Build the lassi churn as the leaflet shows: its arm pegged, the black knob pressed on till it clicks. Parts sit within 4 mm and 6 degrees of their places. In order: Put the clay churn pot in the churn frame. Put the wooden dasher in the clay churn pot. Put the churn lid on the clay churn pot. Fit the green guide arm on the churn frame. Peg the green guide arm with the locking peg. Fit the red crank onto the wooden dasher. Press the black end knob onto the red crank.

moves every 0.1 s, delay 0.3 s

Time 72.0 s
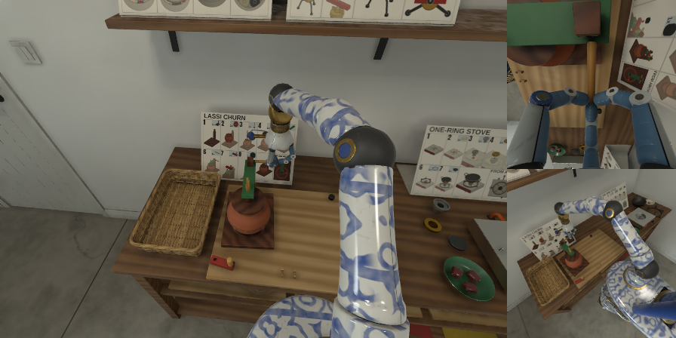C546 R521648396501600499557500582007t500487632i511506633m492504631e546570320

Ri498498499m501500500
R499501499500497500500t500502499
R498502500500494500500
R498504500
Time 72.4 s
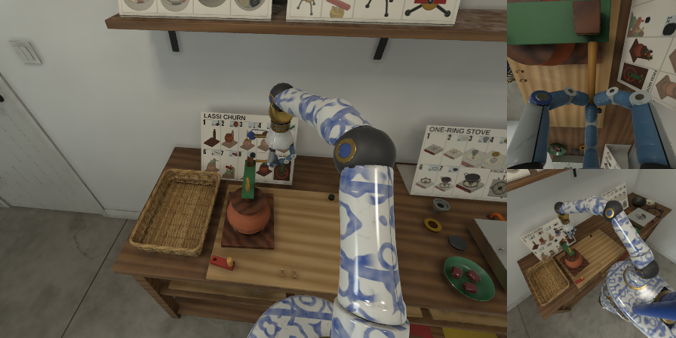C546 R521648396501600499558500582007t500487632i511506633m492504631e546570320

R499506500t500501499
R499505500i499498499
R498503500i499499499m499500500
R496501500t500501500
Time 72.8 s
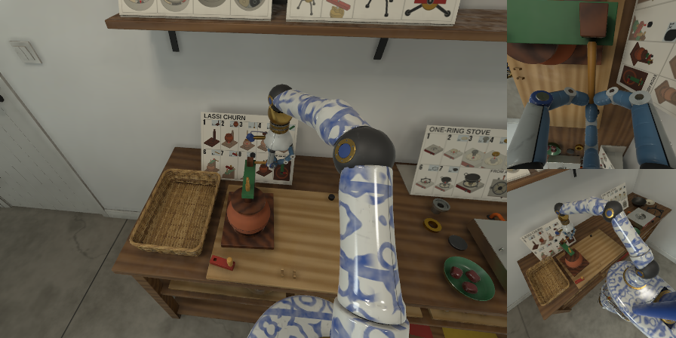C546 R520649396501600499553500585007t500487633i511506633m492504632e545571320

R495500500
R495499500t500501499i498498498m502500499
R495499500t500502499
hold
